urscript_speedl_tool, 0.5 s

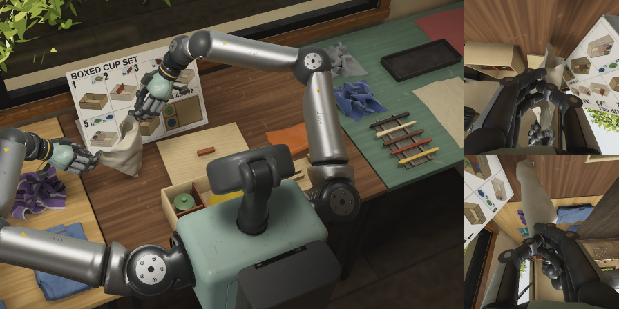R -195 1245 1131, -53 81 -26, 44 0 -90, 0, tips 0 -7 146, 23 -3 145, 0 8 149, -23 -4 145. L -332 1362 1050, 67 66 34, -43 -2 90, 0, tips 0 2 144, 23 -1 145, 0 -11 149, -23 -1 145. Base. Camera 1554, 4 78 62, 100 -5 0

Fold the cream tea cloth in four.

speedl(in_tool([0.035, -0.036, 0.025, -0.02, 0.26, 0.01]), a=5) # right
rq_move(255) # right
set_thumb([0.000, 0.000, 0.000]) # right
set_index([0.000, 0.000, 0.000]) # right
set_middle([0.000, 0.000, 0.000]) # right
set_ring([0.000, 0.000, 0.000]) # right
speedl(in_tool([-0.025, 0.054, -0.079, 0.03, 0.45, -0.01]), a=5) # left
rq_move(255) # left
set_thumb([0.000, 0.000, 0.000]) # left
set_index([0.000, 0.000, 0.000]) # left
set_middle([0.000, 0.000, 0.000]) # left
set_ring([0.000, 0.000, 0.000]) # left
set_base([0.000, 0.000, 0.000])
